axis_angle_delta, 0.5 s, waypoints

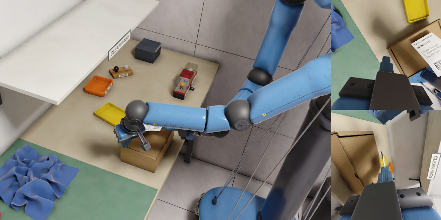R 523 -38 157, 83 -44 -34, 30 -16 94, 0. L 672 39 141, 13 -32 -94, -93 -38 0, 0. Base. Camera 739 961 1085, -16 -75 -64, -99 12 11

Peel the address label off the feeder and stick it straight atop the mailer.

right position: 0.0 0.2 -4.6; rotation: 0.82 0.14 0.55 0.1; gripper: 0.0
left position: -3.3 -7.1 -1.0
base: 0.0 0.0 0.0
